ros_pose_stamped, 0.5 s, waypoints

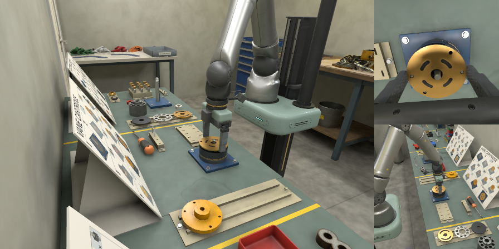R 429 216 71, 0 0 -100, 2 100 0, 95. Base. Camera 816 794 447, -40 -81 -42, -90 44 2
pose: {position: {x: 0.4287, y: 0.2164, z: 0.0707}, orientation: {x: -0.011, y: -1.000, z: 0.002, w: 0.001}}
gripper: {position: 0.0954}
base: {forward: 0.0000, left: 0.0000, turn_left: 0.000}

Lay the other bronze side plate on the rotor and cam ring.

pose: {position: {x: 0.4285, y: 0.2177, z: 0.0651}, orientation: {x: -0.011, y: -1.000, z: 0.001, w: 0.001}}
gripper: {position: 0.0854}
base: {forward: 0.0000, left: -0.0003, turn_left: 0.000}
